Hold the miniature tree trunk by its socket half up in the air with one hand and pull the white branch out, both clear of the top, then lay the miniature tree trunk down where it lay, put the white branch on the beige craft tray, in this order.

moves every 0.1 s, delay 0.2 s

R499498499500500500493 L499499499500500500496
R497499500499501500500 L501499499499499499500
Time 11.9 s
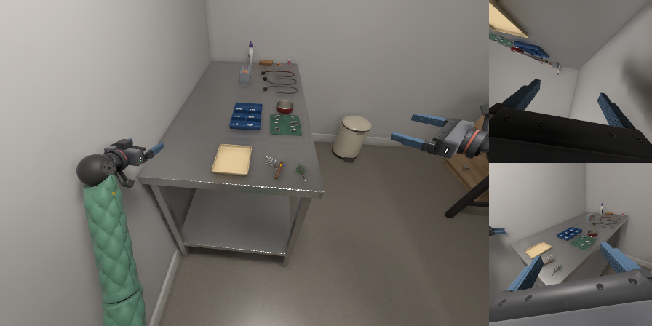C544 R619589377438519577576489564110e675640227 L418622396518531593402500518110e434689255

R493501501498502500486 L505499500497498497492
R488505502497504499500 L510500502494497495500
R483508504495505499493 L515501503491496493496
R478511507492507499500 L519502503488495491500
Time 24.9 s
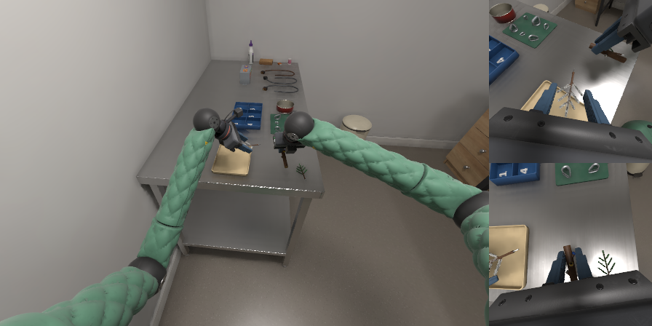C544 R545643410497587549600501505020e653615319 L508638411561571534532517407051e434671299

R500512495494516501500 L481503501496483498500
R500515495494515500500 L482503501496483498500
R499518495494514500500 L481503501495483497500
R499520496496511500500 L482504501495484498500
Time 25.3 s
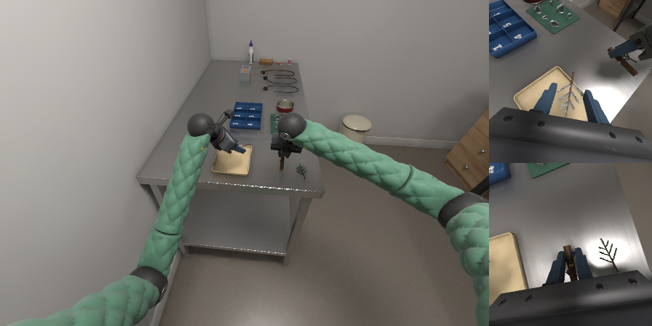C544 R545648409505591541599502483020e647620321 L501640412554572543553510416051e436674293

R499520497498507500500 L484504501496485498500
R500516498 L487501500497488499500
R500511499 L491500499498493499500
R500504500500500500500 L495499499499497500500
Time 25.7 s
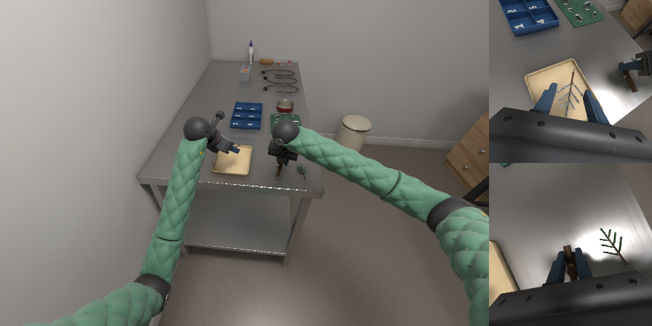C544 R546658408512594533594500467020e643625321 L493642413545574550574501433051e439677289

R499500499 L498499500500499500500
hold
hold
R499498500500500500513
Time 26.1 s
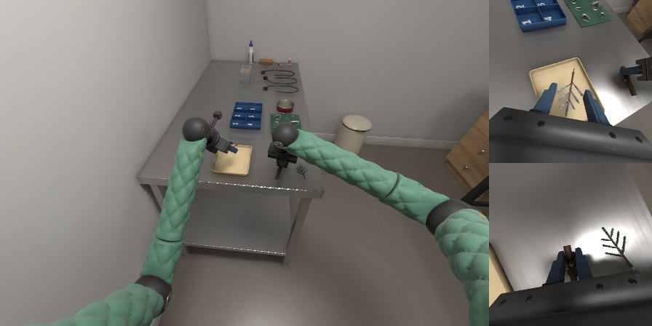C544 R546661408512594533594500467020e643626320 L492642413543574552577500436051e440677289

hold
hold
hold
hold
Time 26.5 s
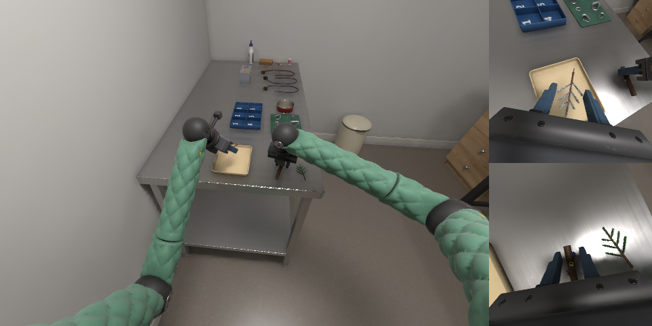C544 R546661408512594533594500467033e643626320 L492642413543574552577500436051e440677289

hold
hold
hold
R498490496 L499505499
R497481493 L499512500
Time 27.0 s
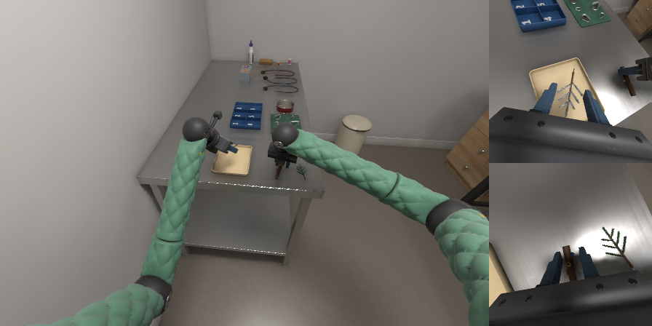C544 R546661408512594533594500467033e643626320 L492642413543574552577500436051e440677289

R497468488 L500520501
R497458485500500500537 L500525501
R500454483e509474510 L500524501
R503455483500500499540e514465511 L500520501
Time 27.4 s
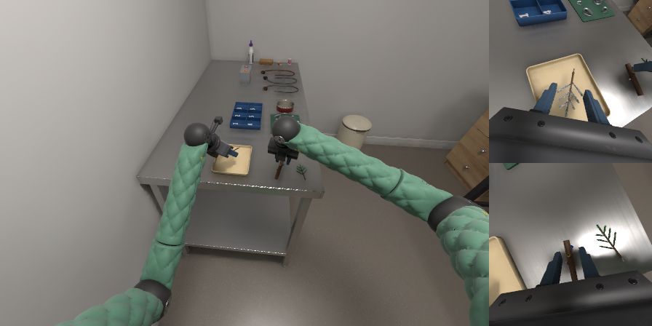C544 R545653405511594533594500467033e643624321 L492648414543574551577500436051e439679286

R504464486500500499540e510474508 L500513500
R502478490499500500540 L500509500
R501488495499500500523 L500505500
hold
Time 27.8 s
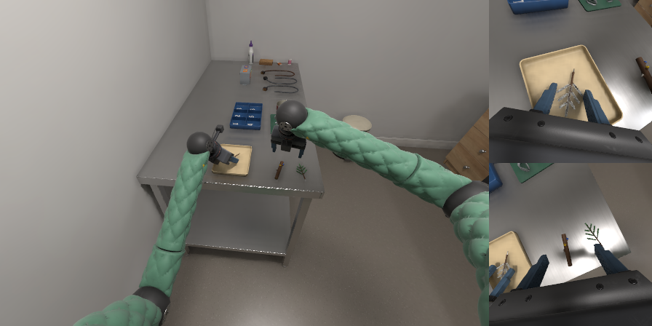C544 R546635398512593534594500467097e648612325 L492658415543574552577500436051e439681282

R499498499500500500500
hold
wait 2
L499498499500500500515
hold
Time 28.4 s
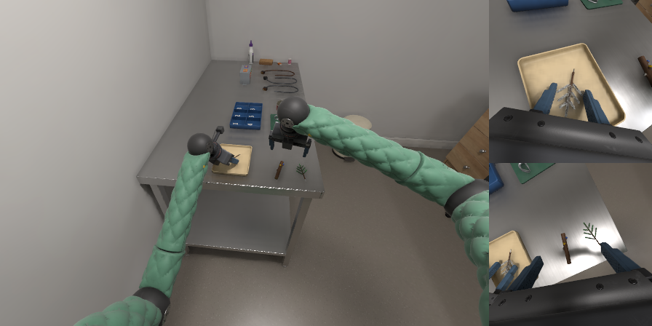C544 R546633398512594533594500467110e649611325 L492659415543574552577500436051e439681281

hold
L499499499
L497495497
L494489492
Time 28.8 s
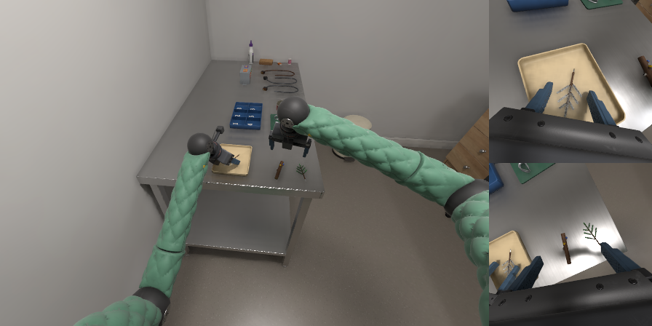C544 R546633398512594533594500467110e649611325 L492658415543574551577500436066e439681281

L489480487
L484470481
L483461479500500500524
L485457480
